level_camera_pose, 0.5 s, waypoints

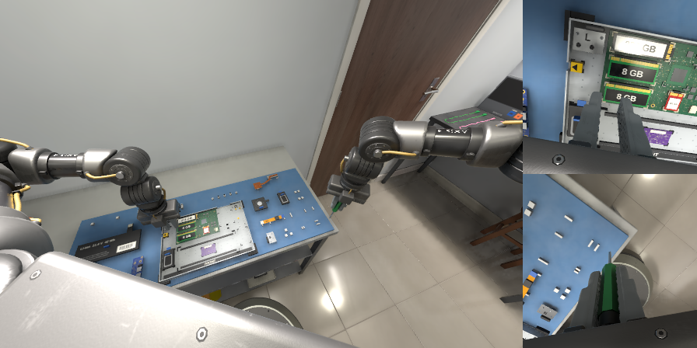R 265 525 325, 0 100 0, 92 0 -39, 16. L -323 590 282, 0 100 0, 97 0 26, 19. Base. Head 14 48. Camera 692, 0 74 67, 100 0 0
R566631331500600500592500461016 L419647321500600500597500526019 B500500500 E500500

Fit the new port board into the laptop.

R566631331500600500592500461000 L396655289500600500595500530019 E499500
